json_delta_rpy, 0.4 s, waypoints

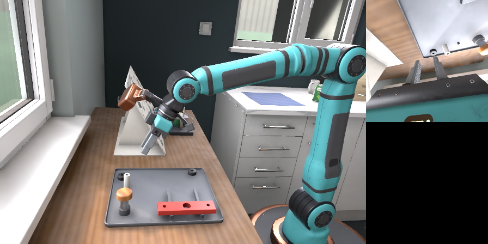R 755 49 102, 46 -2 -89, 2 100 -1, 32. Camera 784 800 473, -17 -92 -35, -98 16 8

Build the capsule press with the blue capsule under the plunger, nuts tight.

{"arm": {"position": {"x": 41.4, "y": 67.3, "z": -31.3}, "rotation": {"roll": 0.3, "pitch": -0.1, "yaw": 0.1}}}
